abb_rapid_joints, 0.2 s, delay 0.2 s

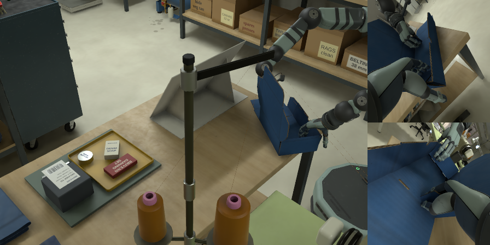R joints 98 21 46 61 12 -45 -101, 586 -98 834, -2 5 -100, 12 99 5, 0, tips 14 35 103, 18 44 104, 3 44 104, -10 44 101. L joints 119 26 32 94 9 -20 -81, 526 118 866, -2 7 -100, -38 92 7, 76, tips 13 4 105, 17 -83 105, 3 -85 105, -11 -84 102. Torso joints 698. Base. Camera 1305 1029 1808, -23 -76 -61, -96 30 -1
T_ROB_R: MoveAbsJ [98.2,20.6,45.7,60.7,12.0,-44.7,-101.1], vmax, fine, tool0;
T_ROB_R: g_MoveTo 0.0;
T_ROB_R: Set_thumb [13.9,34.5,103.0];
T_ROB_R: Set_index [18.4,43.7,104.3];
T_ROB_R: Set_middle [3.1,43.8,103.8];
T_ROB_R: Set_ring [-9.8,43.7,100.9];
T_ROB_L: MoveAbsJ [118.5,26.1,32.1,94.1,8.8,-20.3,-80.6], vmax, fine, tool0;
T_ROB_L: g_MoveTo 75.7;
T_ROB_L: Set_thumb [13.0,4.1,104.7];
T_ROB_L: Set_index [17.2,-83.0,105.2];
T_ROB_L: Set_middle [3.0,-85.4,105.3];
T_ROB_L: Set_ring [-10.8,-84.4,102.0];
Set_torso [697.7];
Set_base [0.0,0.0,0.0];

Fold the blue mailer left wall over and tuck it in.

T_ROB_R: MoveAbsJ [95.5,19.5,45.1,58.3,11.7,-45.0,-101.5], vmax, fine, tool0;
T_ROB_R: Set_thumb [17.5,62.9,86.9];
T_ROB_R: Set_index [15.8,26.9,95.6];
T_ROB_R: Set_middle [3.7,37.8,100.9];
T_ROB_R: Set_ring [-9.6,42.0,100.0];
T_ROB_L: MoveAbsJ [119.5,25.2,36.2,100.8,17.4,-5.9,-63.3], vmax, fine, tool0;
T_ROB_L: g_MoveTo 74.7;
T_ROB_L: Set_thumb [13.0,3.6,105.1];
T_ROB_L: Set_index [17.2,-83.1,105.2];
T_ROB_L: Set_middle [3.0,-83.3,105.4];
T_ROB_L: Set_ring [-11.0,-82.5,101.8];
Set_base [0.1,0.1,0.0];
